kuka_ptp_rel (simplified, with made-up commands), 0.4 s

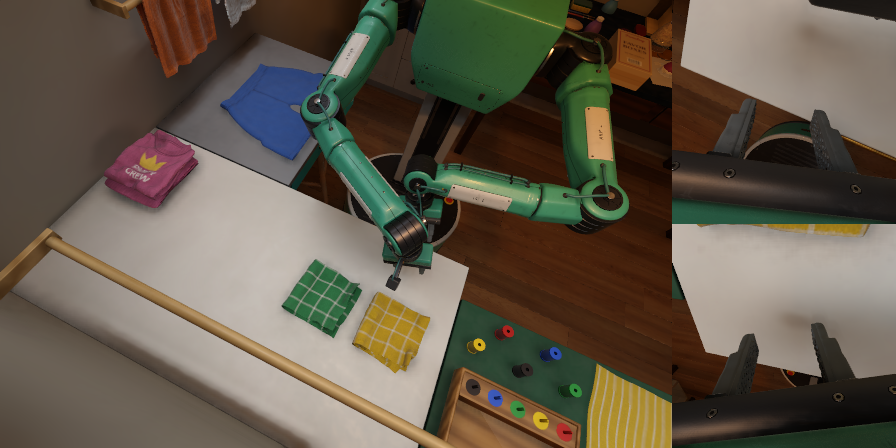R joints 73 7 -77 65 -93 84 44, 650 74 852, -16 27 -95, 16 -94 -30, 50. L joints 80 19 -94 101 68 -102 90, 548 65 851, 15 32 -94, 15 -94 -30, 50. Torso joints 598. Base. Camera 1068 -25 1664, -48 -13 -87, -42 91 9

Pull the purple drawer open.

R: PTP_REL {A1 0.59, A2 1.62, A3 -0.21, A4 0.87, A5 -0.96, A6 -0.43, A7 0.50}
L: PTP_REL {A1 0.31, A2 0.71, A3 -0.20, A4 2.36, A5 -0.93, A6 1.31, A7 -3.71}
L: GRIP(42.5)
